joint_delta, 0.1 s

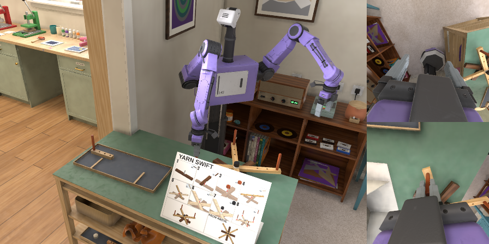R joints 145 -9 -16 122 44 -35 90, 416 -312 133, 0 0 -100, -87 50 0, 13. L joints 167 24 -8 104 -4 -71 38, 465 390 302, 0 0 -100, 34 -94 0, 94. Torso joints 805. Base. Camera 1639 -831 1075, -82 29 -50, 32 95 3

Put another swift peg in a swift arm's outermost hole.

R499500500499500500500519 B500500500
